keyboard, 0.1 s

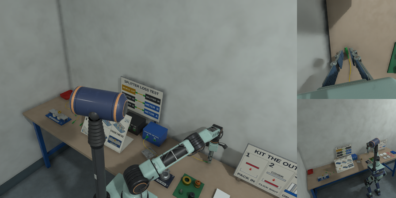R 556 1127 1015, 7 100 -2, -30 0 -95, 26. Base. Camera 1977, 4 53 85, 100 -8 0

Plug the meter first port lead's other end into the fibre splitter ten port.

> a4 f5 w1 k1 l3
